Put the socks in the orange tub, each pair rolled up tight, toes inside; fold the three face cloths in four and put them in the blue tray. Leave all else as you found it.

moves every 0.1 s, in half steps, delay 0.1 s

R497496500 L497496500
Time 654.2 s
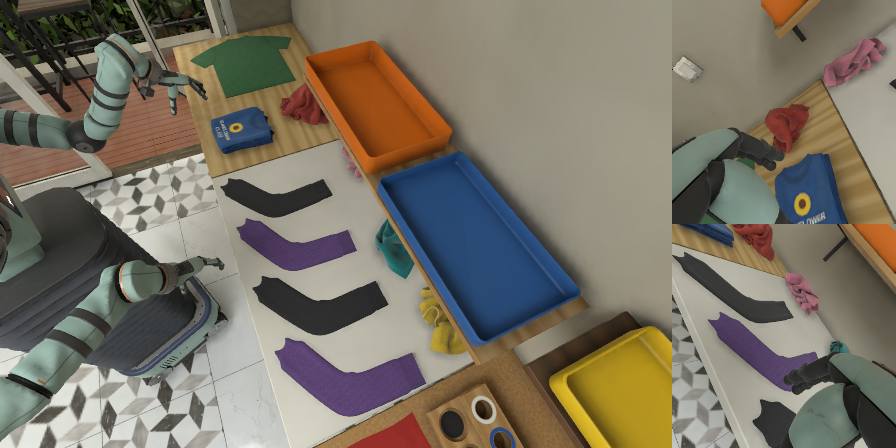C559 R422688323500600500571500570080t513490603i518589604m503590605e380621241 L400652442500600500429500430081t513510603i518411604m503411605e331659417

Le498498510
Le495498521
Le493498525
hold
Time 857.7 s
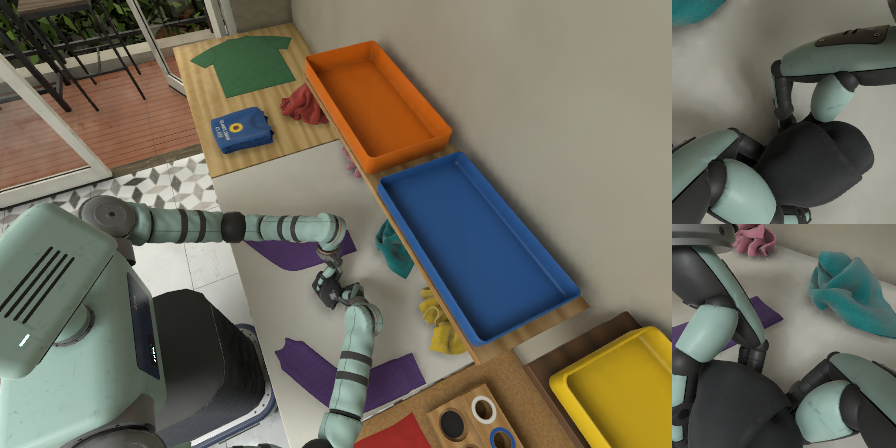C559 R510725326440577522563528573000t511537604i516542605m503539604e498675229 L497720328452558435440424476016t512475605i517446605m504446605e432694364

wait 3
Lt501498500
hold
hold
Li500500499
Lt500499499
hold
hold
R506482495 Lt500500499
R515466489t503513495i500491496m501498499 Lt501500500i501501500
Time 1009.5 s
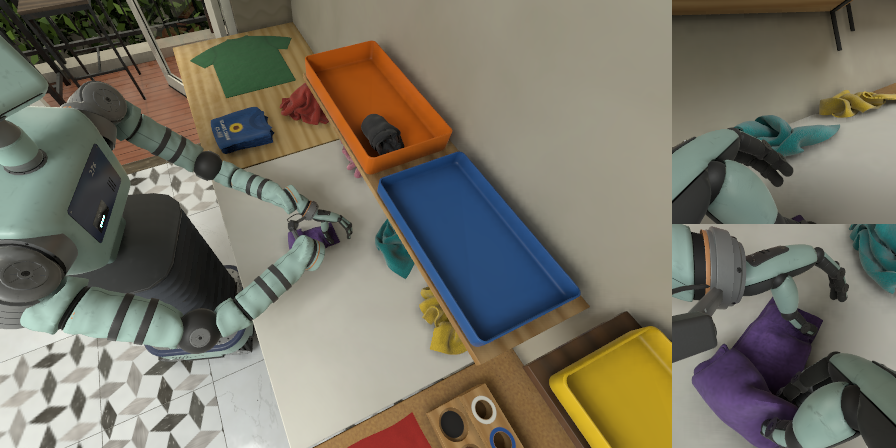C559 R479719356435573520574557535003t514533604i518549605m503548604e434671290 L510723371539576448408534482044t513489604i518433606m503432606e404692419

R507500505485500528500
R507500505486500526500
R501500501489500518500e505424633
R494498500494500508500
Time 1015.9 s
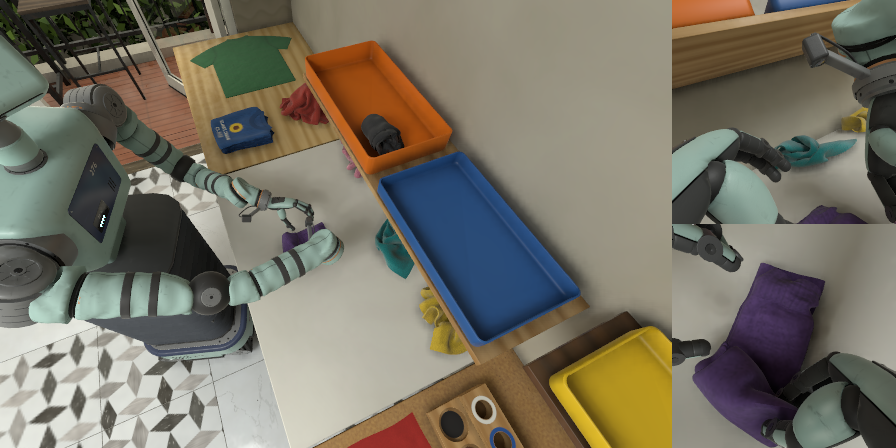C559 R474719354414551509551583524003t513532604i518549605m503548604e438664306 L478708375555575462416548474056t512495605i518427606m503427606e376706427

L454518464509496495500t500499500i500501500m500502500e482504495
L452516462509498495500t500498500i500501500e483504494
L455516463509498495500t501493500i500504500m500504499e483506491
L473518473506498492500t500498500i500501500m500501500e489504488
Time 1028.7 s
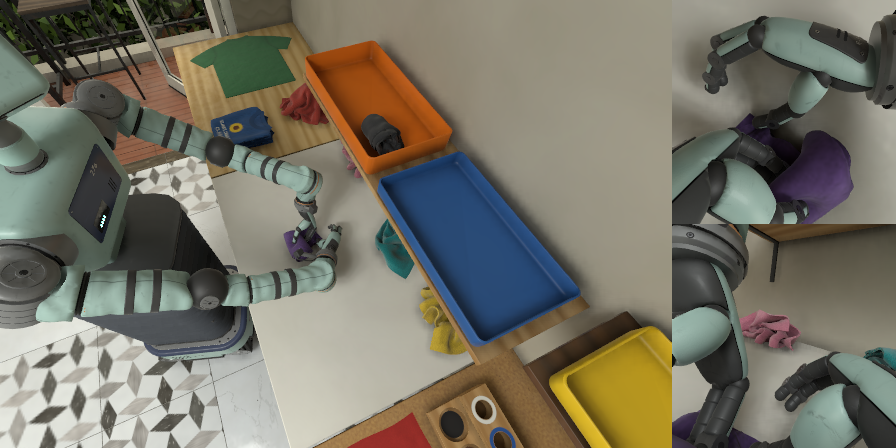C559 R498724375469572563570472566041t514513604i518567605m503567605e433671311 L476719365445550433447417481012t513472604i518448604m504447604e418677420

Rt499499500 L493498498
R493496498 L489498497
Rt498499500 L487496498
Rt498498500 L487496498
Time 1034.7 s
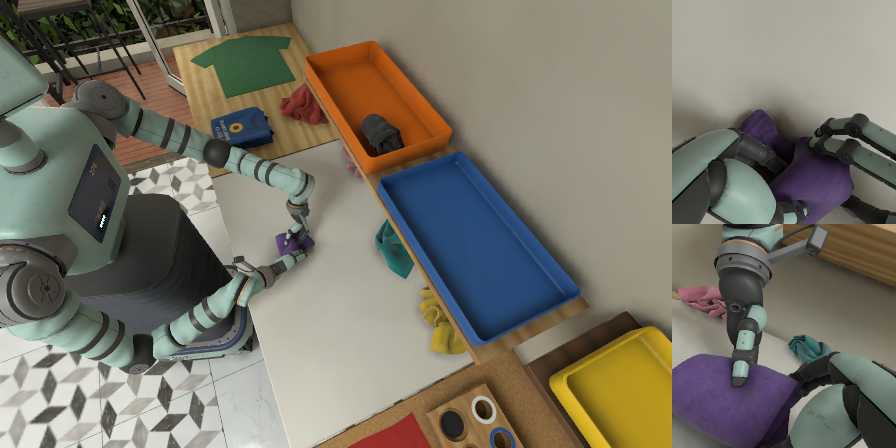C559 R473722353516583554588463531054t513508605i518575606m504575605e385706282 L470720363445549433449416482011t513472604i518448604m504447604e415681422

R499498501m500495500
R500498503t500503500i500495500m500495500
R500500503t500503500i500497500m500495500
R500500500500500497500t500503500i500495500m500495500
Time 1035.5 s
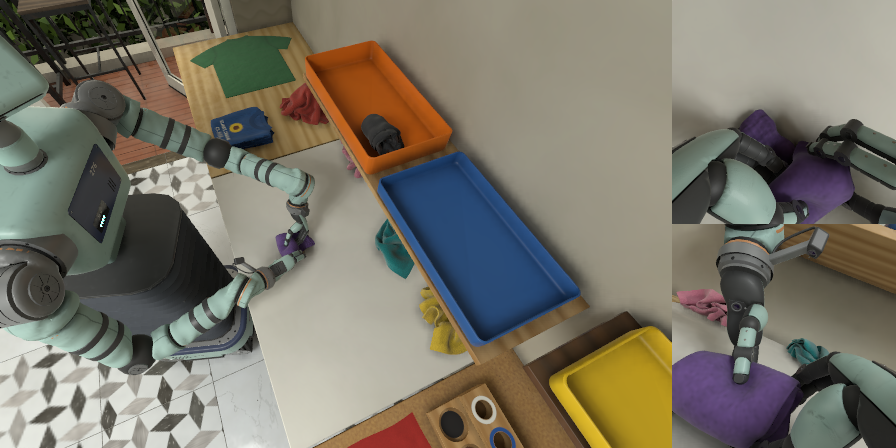C559 R473723353520581555586458530038t513514605i518566606m504563605e384706282 L470720363445549433449416482011t513472604i518448604m504447604e415681422

R499498501505500487500t500504500i500494500m500495500 Lm500504499
R499498501503500489500t500505500i500493500m500495500 Li499508497
R497498500503500489500t500505500i500493500m500495500
R497498500505500487500t500507500i500492500m500495500
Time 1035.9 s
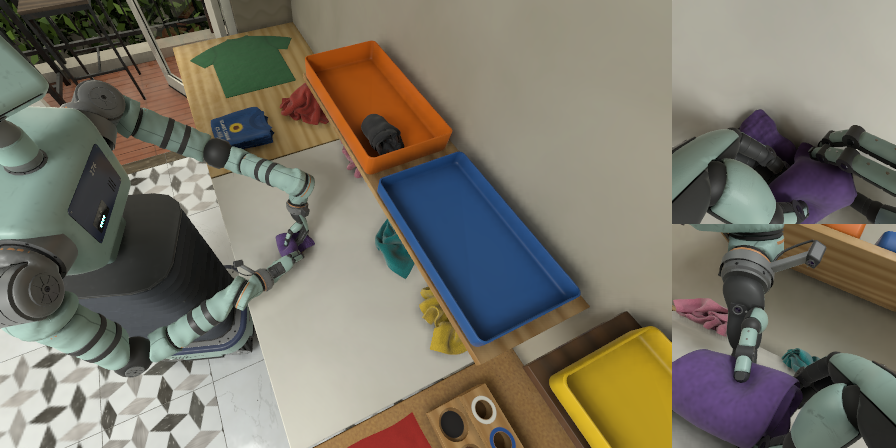C559 R473723353527577557582450529027t513519605i518560606m504557605e382707280 L470720363445549433449416482011t513472604i518449604m504447604e415681422

R499498501505500487500i500492499m500495500
R497498500505500490500t500505500m500496500
R497498500503500494500t500505500
R497498500500500497500t500507498i500494498m500498499
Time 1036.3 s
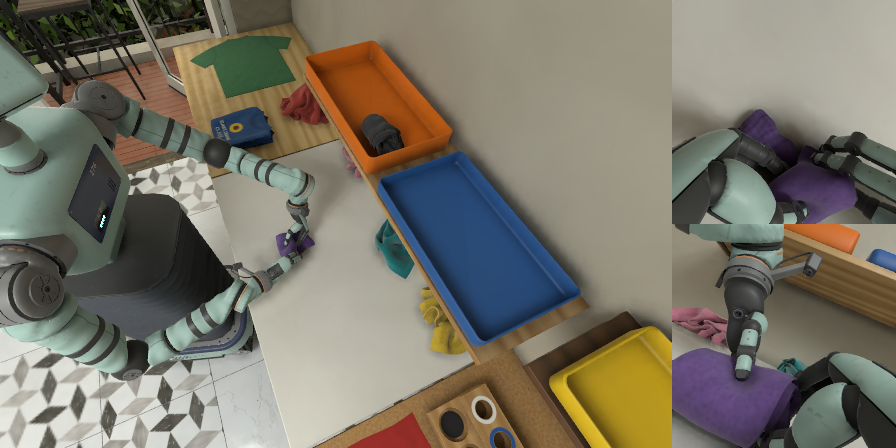C559 R474723353533573560577443527015t513525605i518553606m504551605e382706278 L470720363444549433449416482011t513472604i518449604m504448604e415681422

Rt501513496i500489497m500496498
Rt501515495i499487496m500495498
Rt501511496
Ri499491497
Rt501507498i500492498
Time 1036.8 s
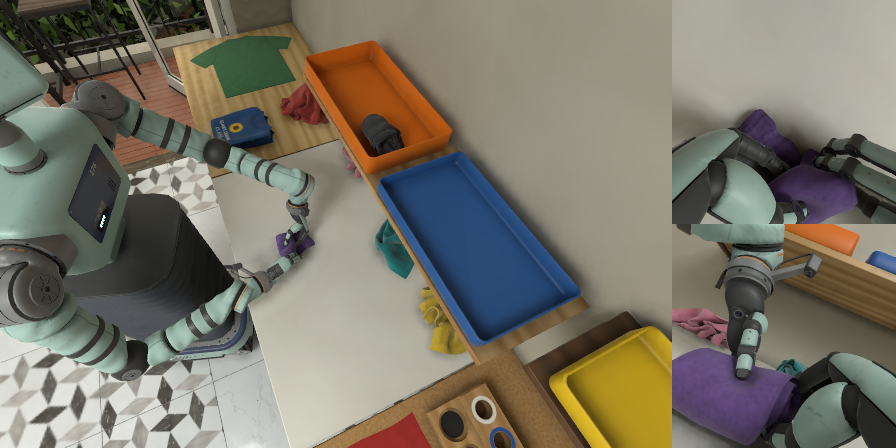C559 R474723353534573560577442527006t513530604i518549605m504548604e381706278 L470720363444549433449416482011t513472604i517448604m504448604e415681422

Rt500505498i500493498m500499500
Rt500504499i500494498
Rt500503499i500495499
Rt500502500i500496499
Rt500501500i500497499m500500501
Rt500501500
Rt500501500i500497499 Lt501489496i500507498
Lt501491497i500505498m500503499
L497494500t501491498i500505499
Lt501496499i500502500m499500500
Rt500501500 L496494501t500503500i500496500m500496500
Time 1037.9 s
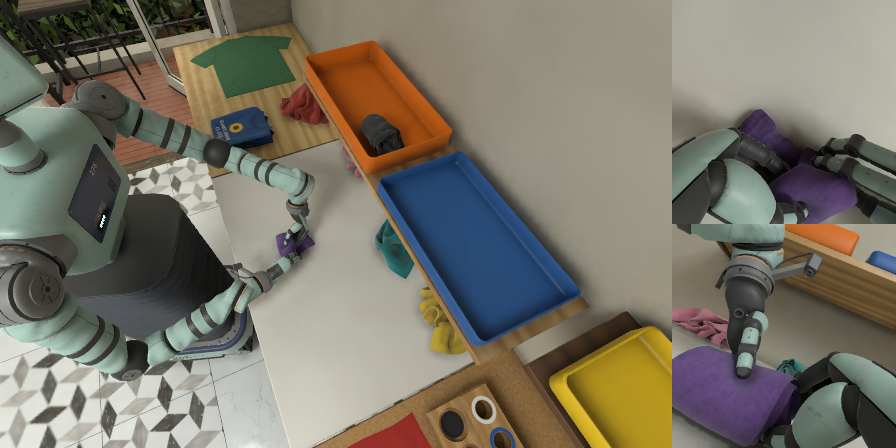C559 R474723353534573560577442527009t513528605i518550605m504548606e381706278 L470719363444549433449416482012t513473604i518448605m504448604e415681422

L496492501t500509500i500492500m500492501
L495492510t500505500i500495500m500496500
Ri500498500 L496490531t500509500i500492500m500493500
L495488551t500504500i500496500m500497500
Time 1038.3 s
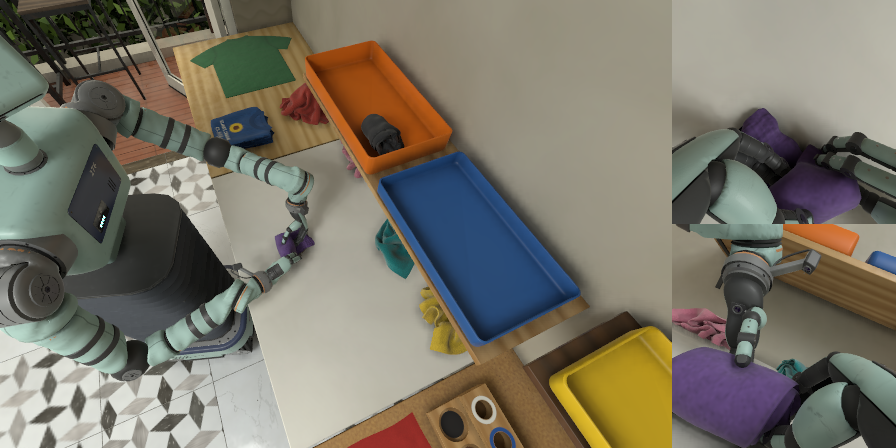C559 R473723353534573560577442527009t513527605i518549605m504548606e381706278 L470718365445549432449416482026t513480604i518441605m504441605e415681423

L494486559t500506500i500495500m500495500
R500494503497500506500 L495484554500500494500
R501490501493500520500i500498499 L497482541507500480500t500503500i500497500m500497500
R501486501490500531500 L497482530511498471500t500503500i500497500m500497500
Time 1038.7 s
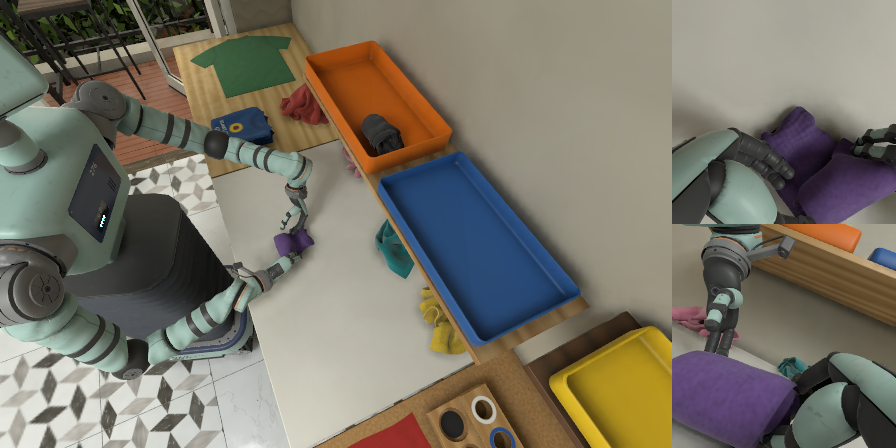C559 R474723353531575559579446528009t513527605i518549606m504548606e382706279 L469716376447551433445418481037t512485604i518436605m504436605e412682432

R504486502487500533500 L497482524513498467500
R506488503486498535500m500499500 L496482522513498467500t500503500i500498500m500498500
R506490503486498535500 L496482525513498467500e469518520
R508490503486500535500 L496484525513498467500t500502500i500498500m500498500
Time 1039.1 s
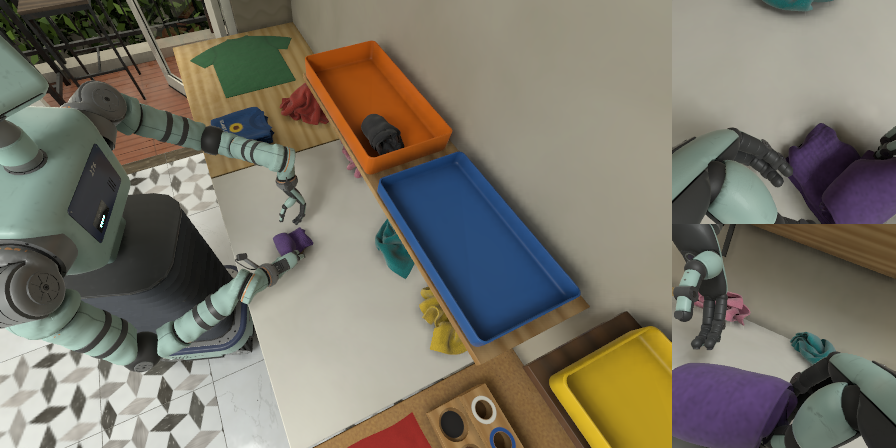C559 R474721354509585551590471532008t513527605i518548605m504548606e388706283 L470713382463569438427437473043t512488604i518433605m504433605e406685440

R508488503486500535500 L496484522513498467500
R506488503487498533500 L495484518513498467500t500502500i500498500m500498500
R506492503488498535500 L494488505513500467500
R507494502486500535500 L492492494514500468500i500498500m500498500
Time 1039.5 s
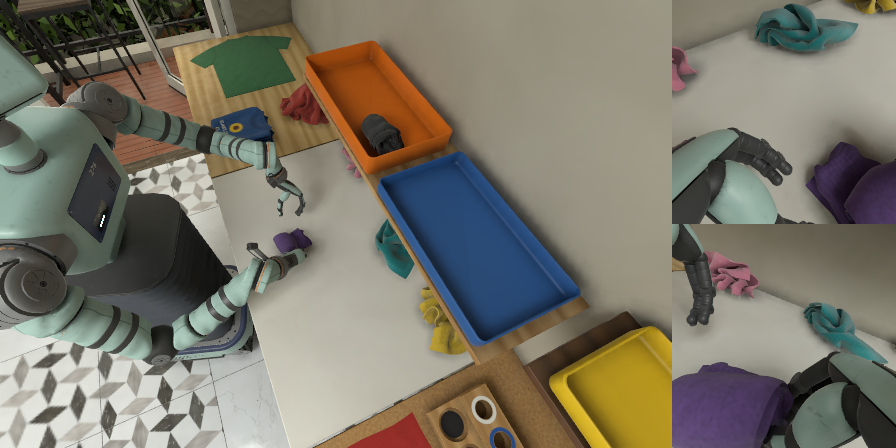C559 R475720354486589543594498535008t513527605i518548605m504548606e399702286 L470710387484582445414461466046t512490604i518431605m503431605e399689444

R507494502486500535500 L491494490513500469500i500499500
R507494502486498535500 L489494491511500468500t501502500i500499500
R507494502486498535500 L489494491511500468500
R506496503487500533500 L489496491514500468500i500498500m500499500
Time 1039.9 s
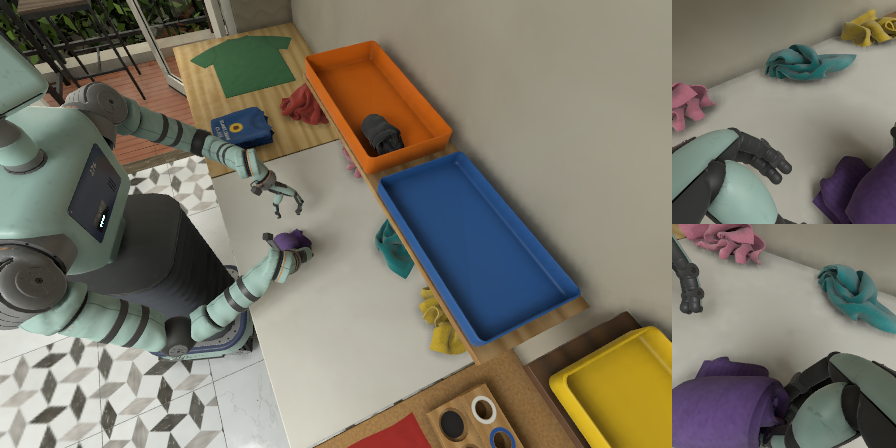C559 R476719355462586534590527534008t513527605i518548605m504548606e411695290 L469710386505588453408486464049t513491604i518430605m503430605e393693445

R506498503487500533500 L492496491514500468500t500501500
R507498502487500533500 L492496491511500468500t500501500m500498500
R506498503486498535500 L489496491511500468500t500501500
R506498503484498533500e551444532 L489496491513500467500t500502500i500499500m500498500
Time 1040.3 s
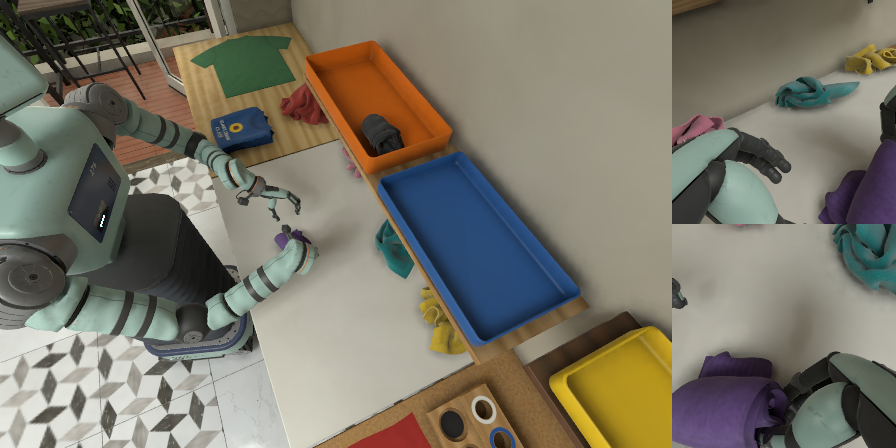C559 R477719355440576526580553530008t513527605i518548605m504548606e422687296 L468709384527588462408512464052t513493604i518428605m503429605e386696445

R507500505486500532500 L492496491513500467500
R507500502487500533500 L492496491513500469500t500502500i500498500
R506500503487500533500 L490496492513500469500m500499500
R503500503489500526500 L492496494511500471500e488502505
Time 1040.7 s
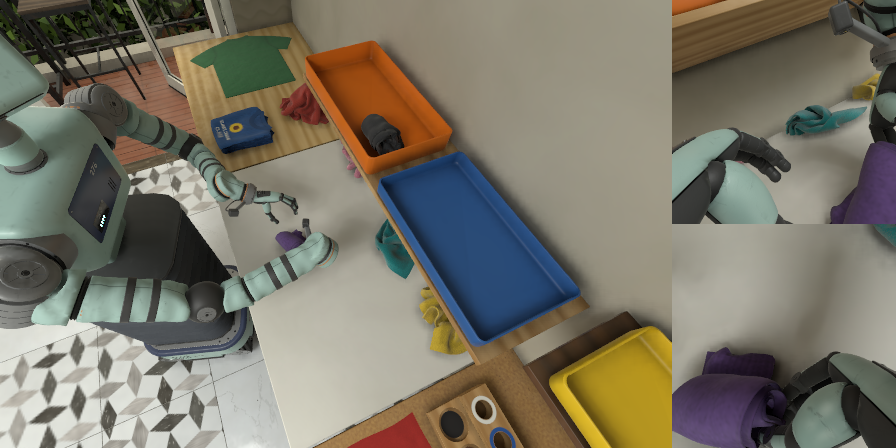C559 R479720356422559519562574524008t513527605i518548605m504548606e432674304 L467709383547583470414537466055t513494604i518427605m503427605e381699445

R499498499494500514500 L496496496
hold
hold
R494498497499500499500
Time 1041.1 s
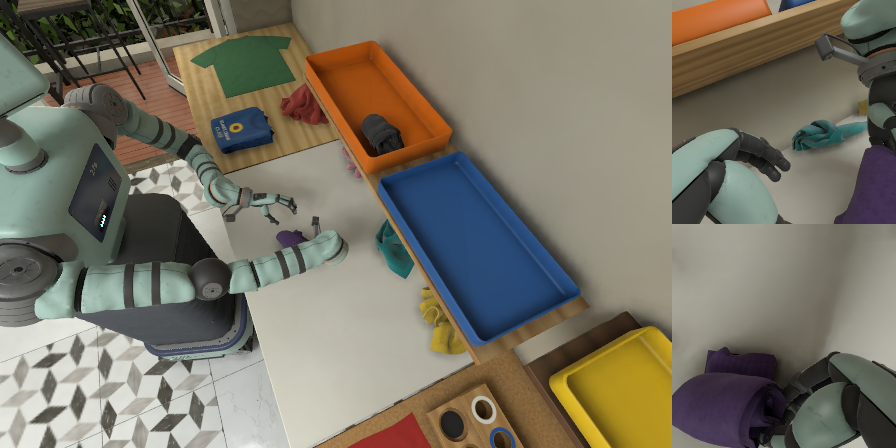C559 R479720356416552516555581522008t513527605i518548605m504548606e437663313 L467709382556579473418547468056t513495604i518426605m503427605e379699446

hold
R496496498
hold
hold
hold
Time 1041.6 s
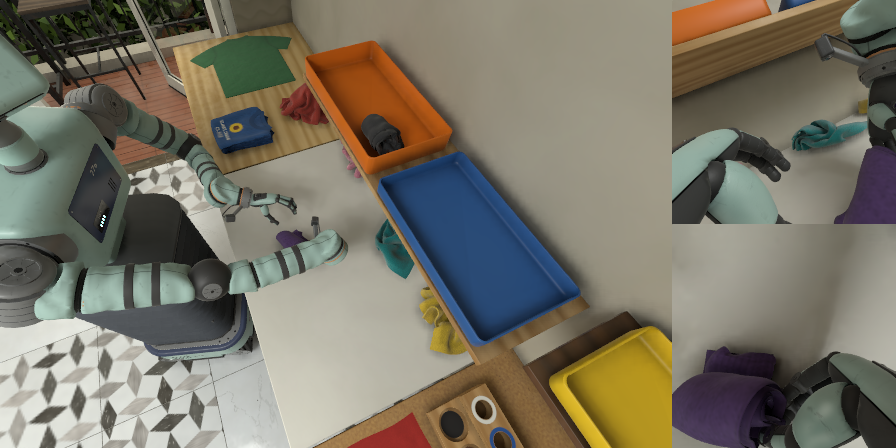C559 R479720356417553516555581521008t513527605i518548605m504548606e437663313 L467709382555579473418547468056t513495604i518426605m503427605e379699446

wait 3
L495500486504490499500t500501500i500499500m500499500
L490504471508480500500t500502500i500498500m500498500
L490504466510476502500m500498500
L490502466510474502500t500502500m500498500
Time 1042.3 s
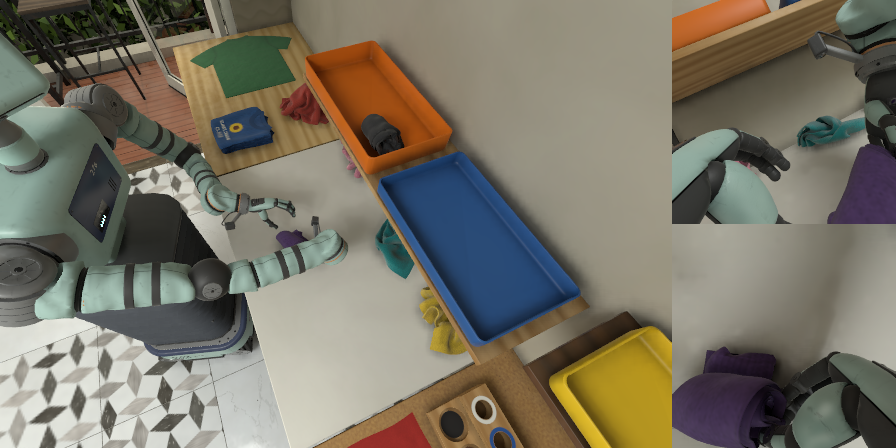C559 R479720356417553516555581521008t513527605i518548605m504548606e437663313 L466710379557580481421548462058t513496604i518425605m503425605e378702439

L490502466511474501500t500502500i500498500m500498500
L492504467511476501500t500502500
L492504467510476502500t500503500i500497500m500498500
L493504469508478500500t500502500e505500431
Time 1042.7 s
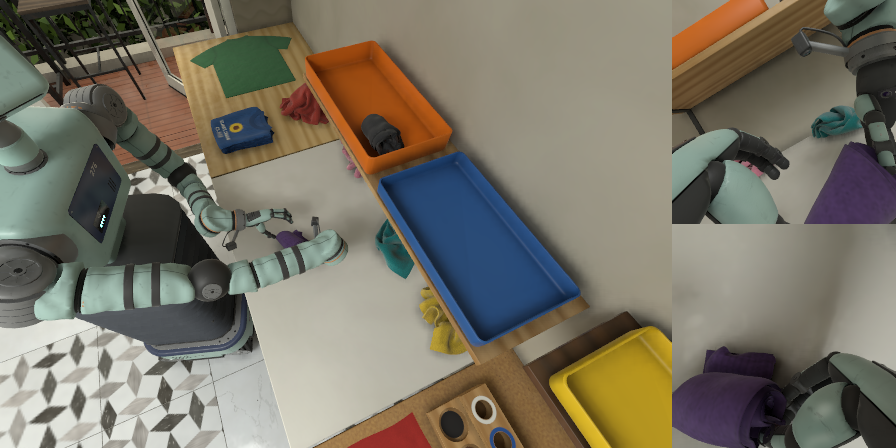C559 R479720356417553516555581521008t513527605i518548605m504548606e437663313 L464711372558581499429551451062t513498604i518423605m503423605e377706421

L500506476507484502500t500502500m500498500e511496455
L505512485506492503500t500502500i500498500m500498500
L509514489504498504500
L510512491503498503500t500502500m500498500
